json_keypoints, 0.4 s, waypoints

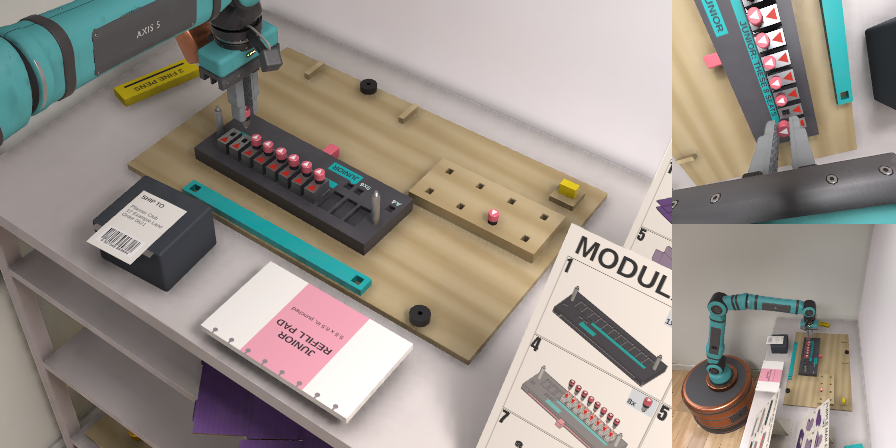R 791 2 936, 0 0 -100, -99 14 0, 14. Camera -61 -721 1820, 59 39 -71, 55 -84 -1
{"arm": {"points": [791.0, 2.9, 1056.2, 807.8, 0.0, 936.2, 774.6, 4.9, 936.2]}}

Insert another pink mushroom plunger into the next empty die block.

{"arm": {"points": [791.3, 9.7, 1042.2, 805.5, 8.3, 922.2, 777.1, 11.4, 922.2]}}
